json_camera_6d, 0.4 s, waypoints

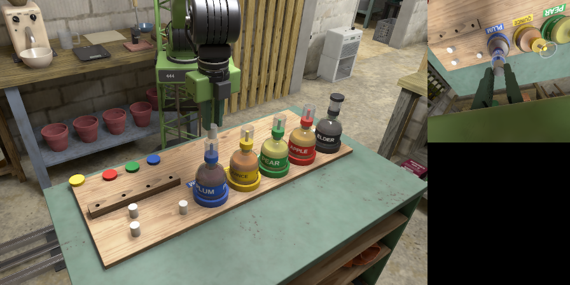R -4 -35 763, -2 82 57, 84 -29 45, 21. Base. Camera 638, 2 -82 -58
{"arm": {"position": [-0.004, -0.035, 0.763], "rotation": [-0.540, -0.485, 0.688, 0.841, -0.292, 0.455], "gripper": 0.021}, "base": [0.000, 0.000, 0.000]}

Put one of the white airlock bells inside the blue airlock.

{"arm": {"position": [-0.005, -0.028, 0.766], "rotation": [-0.540, -0.485, 0.688, 0.841, -0.292, 0.454], "gripper": 0.000}, "base": [0.000, 0.000, 0.000]}
